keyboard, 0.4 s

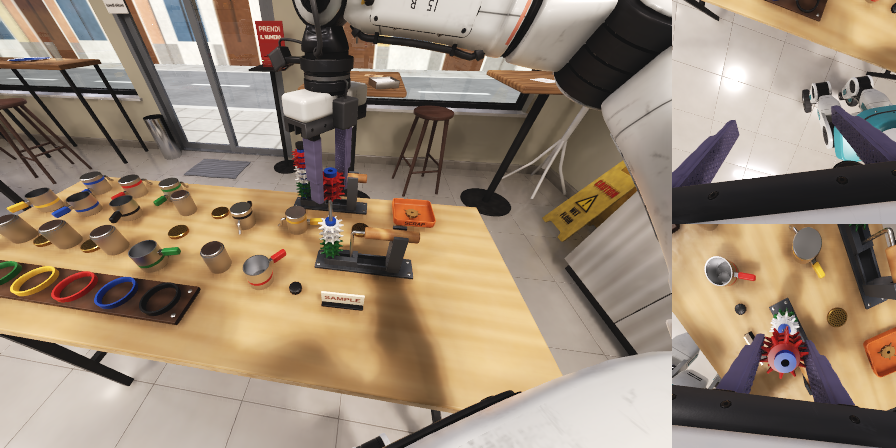R -12 236 358, 0 100 0, 68 0 73, 53. L -400 69 -24, 0 100 0, 95 0 32, 128. Base. Head -19 42. Camera 1309, 0 67 74, 100 0 0

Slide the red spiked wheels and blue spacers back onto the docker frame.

R> f10 x8
